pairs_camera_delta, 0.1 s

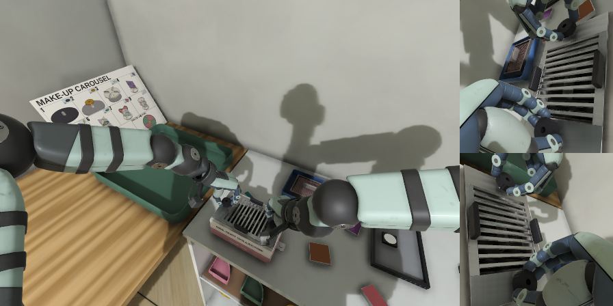R 116 182 553, 0 76 65, -18 -64 75, 20, tips 13 23 104, 20 55 105, 5 56 105, -8 37 47. L -8 137 610, -1 77 64, -94 21 -26, 19, tips 15 -22 104, 21 -53 105, 5 -55 105, -9 -36 47. Base. Camera 592, 0 -76 -65

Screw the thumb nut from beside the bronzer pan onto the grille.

R: position x=+0 y=-1 z=+3 rotation rx=-0.1 ry=+0.1 rz=+0.0 grip=+1 thumb thumb_x=+0 thumb_y=-1 thumb_z=+0 index index_x=+0 index_y=+1 index_z=+0 middle middle_x=+0 middle_y=+1 middle_z=+0 ring ring_x=+0 ring_y=+0 ring_z=+0 | L: position x=+2 y=-2 z=+1 rotation rx=+0.3 ry=+0.3 rz=-0.3 grip=+1 thumb thumb_x=+0 thumb_y=+1 thumb_z=+0 index index_x=+0 index_y=-1 index_z=+0 middle middle_x=+0 middle_y=-1 middle_z=+0 ring ring_x=+0 ring_y=+0 ring_z=+0 | base forward=+0 left=+0 turn_left=+0.0
